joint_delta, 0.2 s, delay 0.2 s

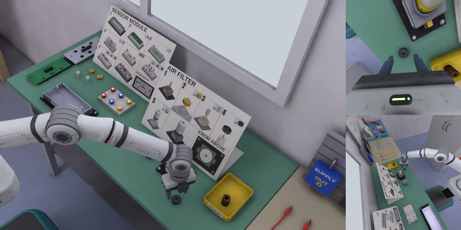R joints 46 63 53 0 64 65, 557 -522 55, 0 1 -100, 93 -37 -1, 56. Torso joints 547. Camera 16 -963 1266, 49 45 -75, 71 -70 5

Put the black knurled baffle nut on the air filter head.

R500515496500489441496
